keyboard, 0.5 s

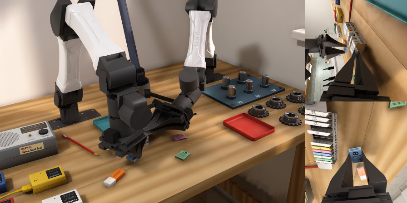R -61 516 753, 1 100 2, 81 1 -58, 27. L -29 516 874, -60 40 -70, 28 92 28, 6. Camera 1347, -1 44 90, 100 3 0

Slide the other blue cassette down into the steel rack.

R> a49 r26 w22 q28 l4 x3 L> x3
